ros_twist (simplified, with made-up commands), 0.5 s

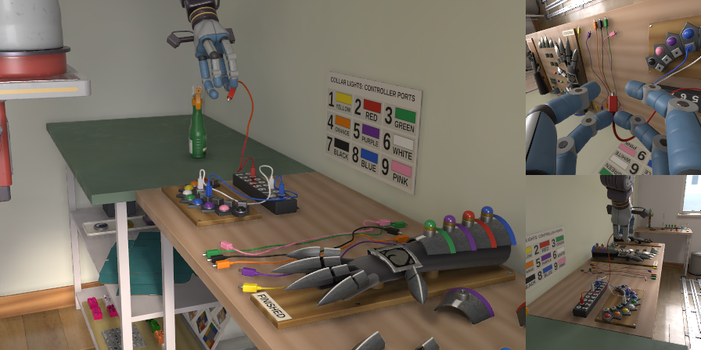R 549 112 275, 4 -62 -78, 9 78 -62, 26, tips 18 -21 147, 18 21 147, -18 8 144, -18 -9 144. Base. Camera 81 -1144 451, 39 88 -26, 92 -40 1

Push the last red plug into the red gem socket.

twist: {linear: {x: 0.036, y: 0.137, z: 0.011}, angular: {x: 0.24, y: -0.59, z: -0.28}}
gripper: {position: 0.026}
thumb: {thumb_x: 0.000, thumb_y: 0.000, thumb_z: 0.000}
index: {index_x: 0.000, index_y: 0.000, index_z: 0.000}
middle: {middle_x: 0.000, middle_y: 0.000, middle_z: 0.000}
ring: {ring_x: 0.000, ring_y: 0.000, ring_z: 0.000}
cmd_vel: {linear: {x: 0.000, y: 0.000}, angular: {z: 0.000}}
